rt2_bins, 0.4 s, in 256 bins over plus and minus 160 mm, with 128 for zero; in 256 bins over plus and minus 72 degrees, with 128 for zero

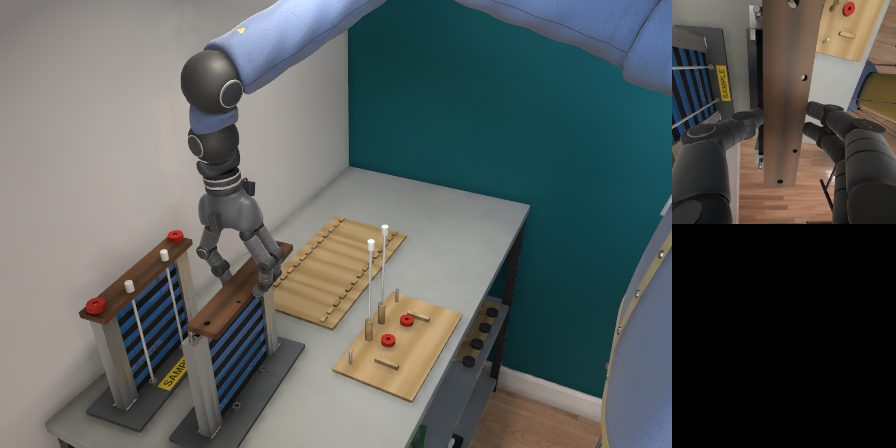R 763 -16 294, -8 -1 -100, -99 -9 8, 50, tips 0 -36 176, 15 36 178, -15 36 178. Base. Camera 218 637 907, 41 -75 -52, -88 -47 -2

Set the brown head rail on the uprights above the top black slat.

0 149 130 126 128 128 128 197 128 128 128 128 128 128 128 128 128 128 128 128
